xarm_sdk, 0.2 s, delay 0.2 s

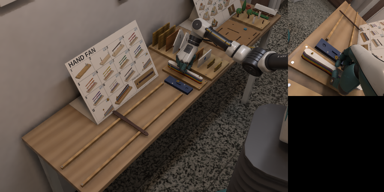R 519 -377 822, 2 3 -100, 25 97 4, 2, tips 18 34 107, 18 57 108, 6 43 70, -10 41 62, -22 40 56. Base. Camera 204 787 1866, 30 -63 -72, -91 -42 0
arm.set_servo_cartesian([519.1, -377.1, 822.5, 177.9, 0.4, 165.2])
arm.set_gripper_position(16)
arm.move_thumb(17.5, 33.6, 106.5)
arm.move_index(18.3, 57.4, 108.5)
arm.move_middle(6.0, 43.4, 70.2)
arm.move_ring(-9.9, 41.2, 62.4)
arm.move_little(-21.7, 40.1, 56.5)
base.move(0.0, 0.0, 0.0)

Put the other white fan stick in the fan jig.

arm.set_servo_cartesian([520.9, -370.0, 830.3, 177.9, 0.4, 165.2])
arm.set_gripper_position(92)
arm.move_thumb(17.5, 28.1, 106.9)
arm.move_index(17.3, 64.0, 108.4)
arm.move_middle(6.0, 43.4, 72.2)
arm.move_ring(-9.9, 41.2, 64.4)
arm.move_little(-21.7, 40.1, 58.0)
